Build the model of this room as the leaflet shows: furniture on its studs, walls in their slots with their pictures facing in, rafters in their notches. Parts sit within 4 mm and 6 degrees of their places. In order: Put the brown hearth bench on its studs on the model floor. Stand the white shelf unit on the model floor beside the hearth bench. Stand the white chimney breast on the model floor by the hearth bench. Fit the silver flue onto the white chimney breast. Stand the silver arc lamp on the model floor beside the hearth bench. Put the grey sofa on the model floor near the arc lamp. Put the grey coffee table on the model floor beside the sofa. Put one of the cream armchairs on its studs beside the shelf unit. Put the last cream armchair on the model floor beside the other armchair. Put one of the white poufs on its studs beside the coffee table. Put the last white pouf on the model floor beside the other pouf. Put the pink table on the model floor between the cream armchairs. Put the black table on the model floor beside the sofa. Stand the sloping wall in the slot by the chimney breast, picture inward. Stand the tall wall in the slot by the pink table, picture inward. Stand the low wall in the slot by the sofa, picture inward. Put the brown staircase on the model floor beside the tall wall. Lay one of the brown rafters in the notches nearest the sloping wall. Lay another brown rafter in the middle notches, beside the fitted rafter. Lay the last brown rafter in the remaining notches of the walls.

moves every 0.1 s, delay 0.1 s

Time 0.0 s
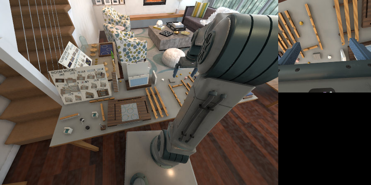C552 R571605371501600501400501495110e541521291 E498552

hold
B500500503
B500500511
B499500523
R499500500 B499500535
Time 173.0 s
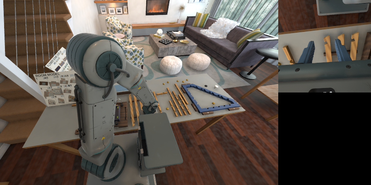C548 R512659329501600500402501482056e474526299 E403549

R470478547501484501500
R469479548501483501500
R469479549502483500500
R468479550504482500500
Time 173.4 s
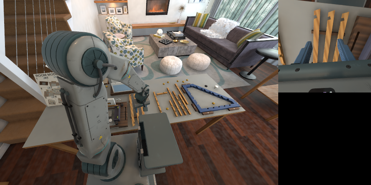C548 R499650349500600501409501459057e467525299 E403549

R469478549505482500500
R470477549506482499500
R470477550508481498500
R469477550509480498500
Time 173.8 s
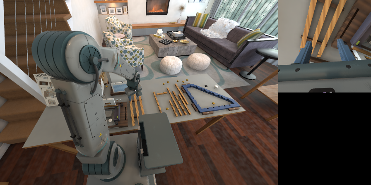C548 R485640370501600509423506437057e463526300 E403549

R470477550509480498500
R471477551509481497500
R471476551508481496500
R470476550506481495500
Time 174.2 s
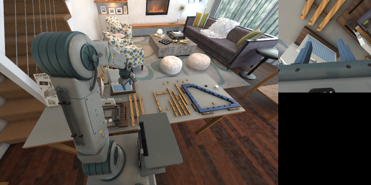C548 R472630392500598521445518418057e460527305 E403549

R470477549504480495500
R471477549502480495500
R472477549499480496500
R473478548496480496500
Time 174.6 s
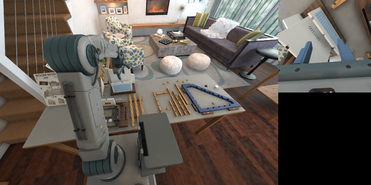C548 R459620412501597525473524407057e456534317 E403549

R476482543493482496500
R479486538491484497500
R482490532491486498500
R488497523493489499500
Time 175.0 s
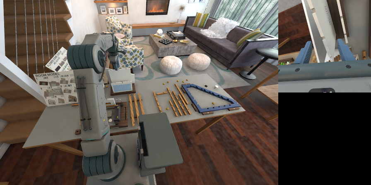C548 R449612430500599514499514401057e454550336 E403549

R492504516495492500500
R494506513496494500500
R493507513496495500500
R492507515496494500500
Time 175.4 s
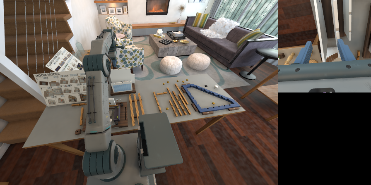C548 R445614437500600506511506401057e453564347 E403549

R493509513496494500500
R496517508497496500500
R498522504
R499514500
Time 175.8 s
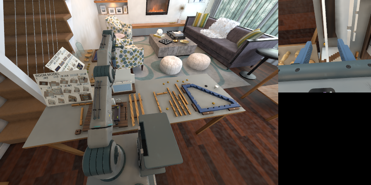C548 R443619441500600501517501402057e452579354 E403549

R500504500500500500500
hold
hold
R503511499500500500473
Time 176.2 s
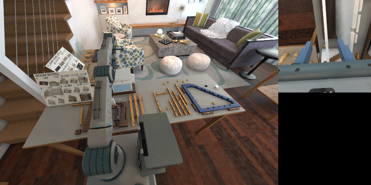C548 R443622441500600501518501402057e452579355 E403549

R506523497
R505532497
R502534499
R500529500
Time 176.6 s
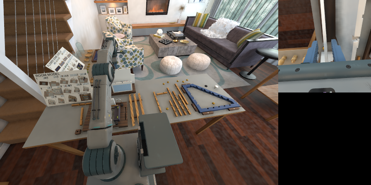C548 R444632441500600501518501402030e452574353 E403549

R500520500
R500509499
hold
hold
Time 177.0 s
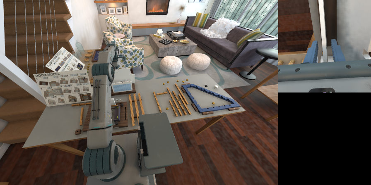C548 R444639440500600501518501402030e452574352 E403549

R500500500500500500471
hold
hold
hold
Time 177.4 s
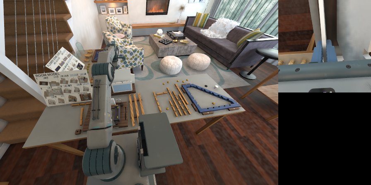C548 R444639441500600501517501402008e452574352 E403549

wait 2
R500491500
R500480500
R500464499503500500500
R500452498506500500500
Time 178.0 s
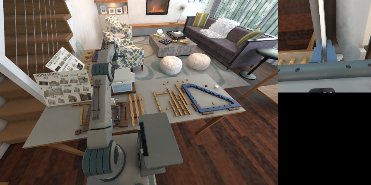C548 R444632440500600502518502402008e453572351 E403549

R500442496513500501500
R501439493518500502500
R501436488519500503500
R501437485515500502500
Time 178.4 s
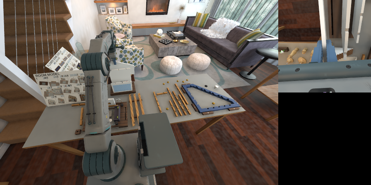C548 R444606438497597525517525405008e454549336 E403549

R502440482510500501500
R503443477506500500500
R502445471502500500500
R499449465499500500500
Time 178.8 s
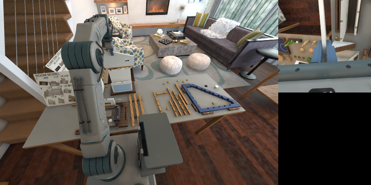C548 R445582428496594535517535408008e455536321 E403549

R492463456495501500500
R484479446492501500500
R478495441489501500500
R475507441488501500500
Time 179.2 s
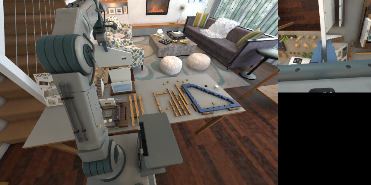C548 R440571407496597525515525404008e455528306 E403549

R475518444487501500500
R476527447488501500500
R480539455490501500500
R484548464492501500500
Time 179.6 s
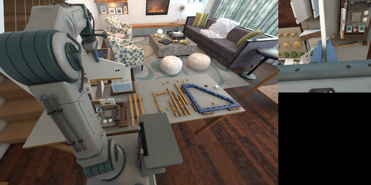C548 R431583385497600509514510401008e454524294 E403549

R489555473493501500500
R491558480495501500500
R494560486497500500500e500502508
R496559491498500500500
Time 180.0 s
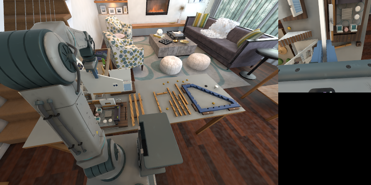C548 R427607376497600502513502401008e454524294 E403549

R499556495
R498550497
R499537498
R500524499
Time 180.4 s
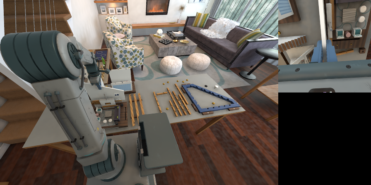C548 R426629374496600501513501401008e452526301 E403549

R501511499
hold
R500499500
hold
R500500500
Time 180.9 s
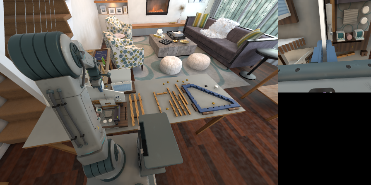C548 R426632374496600501513501401008e451527302 E403549

R500501498
R501502496
R501503496
R501504498
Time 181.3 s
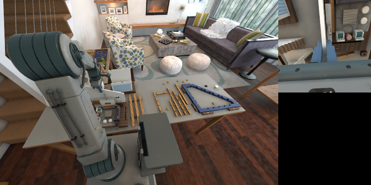C548 R426633373496600501513501401008e451527302 E403549

R500504501
R500502502
R500500502
R500500500
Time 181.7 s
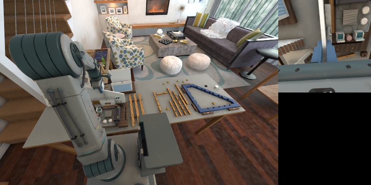C548 R426634373497600500512501401008e451527303 E403549

R500501498
R500501496
R501500497
R502500499
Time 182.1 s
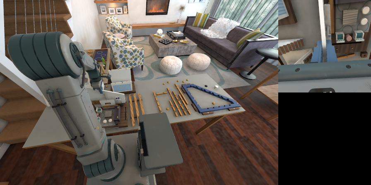C548 R426635372496600501513502401008e451527302 E403549

R502500501
R502501502499500499500
R501501502
R500502501500500498500
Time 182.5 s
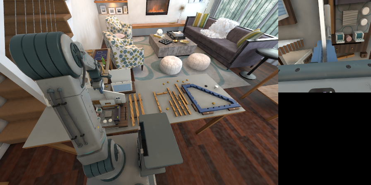C548 R427635373497600500513501401008e451527303 E403549

R499502500
R499502499500500498500
R499503499500500498500
R498504499500500497500
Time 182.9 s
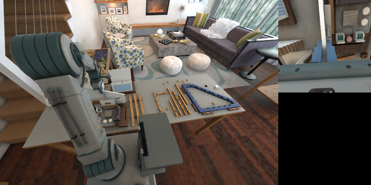C548 R426636373498600501513501401008e450527303 E403549

R498505500
R499505500
R499505500
R499505499
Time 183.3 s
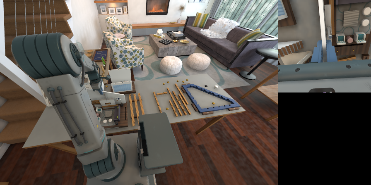C548 R425639373500600501512501401008e449528305 E403549

R499504499
hold
hold
R500499500
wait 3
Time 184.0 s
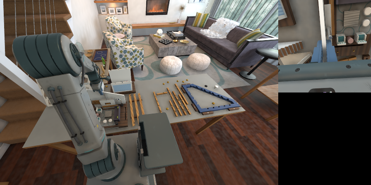C548 R425639373500600501512501401008e449528305 E403549

R500500500500500500521
hold
hold
hold
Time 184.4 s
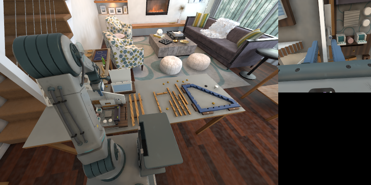C548 R425639373500600501512501401029e449528305 E403549

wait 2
R500489500
R500476500
R500460500
R501449501500502500500
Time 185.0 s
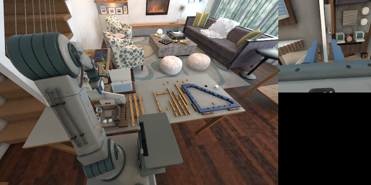C548 R425630373500600501512501401029e450526300 E403549

R504448507500512500500
R507457513500522500527
R510474520500531500500
R512489523500536500500
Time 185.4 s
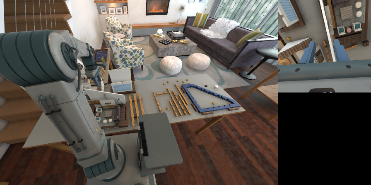C548 R428612378501600502484502401056e452525297 E403549

R513497524500537500500
R513498524500537500500
R512498523500537500500
R512498523500537500500
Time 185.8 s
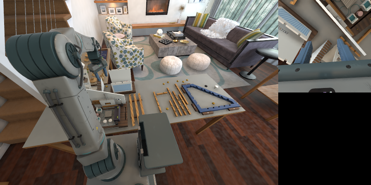C548 R433610388501600501434501425056e449528304 E403549

R512497523500537500500
R512497523501537500500
R512498523501537500500
R512498523500538500500
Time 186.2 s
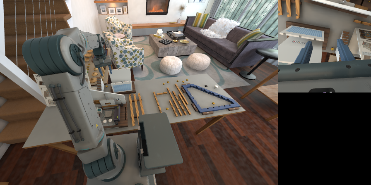C548 R438609398501600501405501470056e447532312 E403549

R513498523500538500500
R512498524501537500500e499512519
R512497523501537500500
R513497523500537500500
